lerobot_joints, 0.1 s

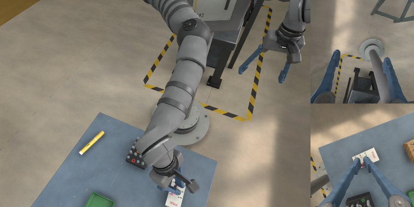R joints 95 -19 113 51 67 88 68, 748 -214 81, 21 27 -94, 78 -62 0, 8. L joints 106 38 -89 119 -111 114 -158, 416 120 230, 0 0 -100, -37 -93 0, 124. Camera 860 -294 734, -56 4 -83, 7 100 0
{"right_j1.pos": 94.9, "right_j2.pos": -18.8, "right_j3.pos": 113.3, "right_j4.pos": 50.7, "right_j5.pos": 67.0, "right_j6.pos": 88.3, "right_j7.pos": 68.5, "right_grip.pos": 7, "left_j1.pos": 106.0, "left_j2.pos": 38.3, "left_j3.pos": -89.2, "left_j4.pos": 118.7, "left_j5.pos": -111.4, "left_j6.pos": 114.2, "left_j7.pos": -158.4, "left_grip.pos": 100}

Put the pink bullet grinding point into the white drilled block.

{"right_j1.pos": 94.7, "right_j2.pos": -18.8, "right_j3.pos": 113.4, "right_j4.pos": 51.0, "right_j5.pos": 67.2, "right_j6.pos": 88.1, "right_j7.pos": 68.2, "right_grip.pos": 6, "left_j1.pos": 106.0, "left_j2.pos": 38.3, "left_j3.pos": -89.2, "left_j4.pos": 118.8, "left_j5.pos": -111.4, "left_j6.pos": 114.2, "left_j7.pos": -158.4, "left_grip.pos": 100}
